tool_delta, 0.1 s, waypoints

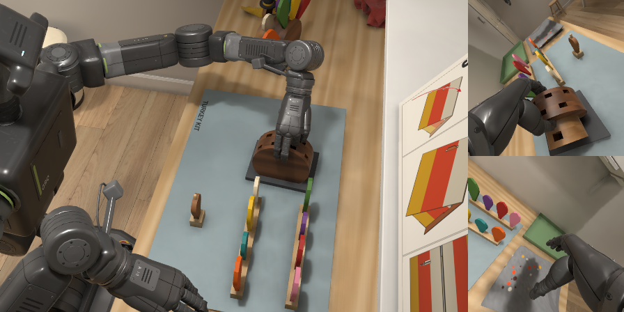R -109 783 324, -1 100 0, 98 1 -19, 96, tips 15 -12 123, 21 106 124, 4 106 125, -13 107 122, -28 104 102. L 121 947 788, 0 100 1, 22 -1 98, 54, tips 13 -13 124, 24 -81 126, 6 -82 125, -10 -41 56, -22 -42 52. Base. Camera 1073, 0 78 62, 100 0 0

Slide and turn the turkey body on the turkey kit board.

R501499498500500500500 L511502496501499485486t505464490i498523496m499523494r499498499l500500499 B500501500
